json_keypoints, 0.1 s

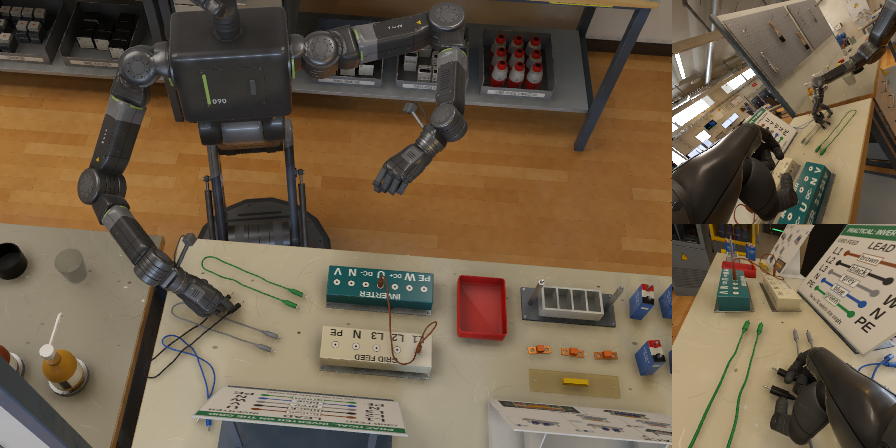R 493 -70 20, -29 30 -91, 72 69 0, 10, tips 17 29 106, 17 65 108, 7 43 74, -10 40 66, -21 39 60. L 357 351 251, 24 -35 -90, -52 74 -43, 10, tips 17 -29 106, 17 -65 108, 6 -43 74, -10 -40 66, -21 -39 60. Base. Camera 1349 124 1716, -53 6 -85, 9 100 1
{"right": {"points": [528.0, -106.2, 128.8, 481.8, -80.3, 20.1, 503.8, -59.3, 20.0], "thumb": [17.1, 28.8, 106.2], "index": [17.4, 65.3, 107.8], "middle": [6.6, 43.3, 73.9], "ring": [-9.5, 40.0, 65.8], "little": [-21.1, 38.8, 59.5]}, "left": {"points": [328.0, 393.2, 359.8, 349.0, 362.4, 244.7, 364.9, 339.9, 257.7], "thumb": [17.2, -28.8, 106.4], "index": [17.5, -65.4, 107.9], "middle": [6.3, -43.2, 74.0], "ring": [-9.8, -39.8, 65.9], "little": [-21.5, -38.9, 59.5]}, "base": [0.0, 0.0, 0.000]}

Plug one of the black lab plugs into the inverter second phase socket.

{"right": {"points": [529.8, -105.3, 115.1, 483.7, -79.2, 6.4, 505.6, -58.2, 6.4], "index": [17.2, 65.1, 107.7], "middle": [6.6, 43.3, 74.1], "ring": [-9.6, 40.2, 65.4], "little": [-21.3, 39.3, 59.1]}, "left": {"points": [329.0, 393.1, 359.8, 349.9, 362.4, 244.7, 365.9, 339.6, 257.8], "thumb": [17.2, -28.9, 106.4], "index": [17.9, -65.2, 107.6], "middle": [6.3, -43.3, 74.2], "ring": [-9.9, -39.8, 65.8], "little": [-21.1, -39.4, 59.2]}}
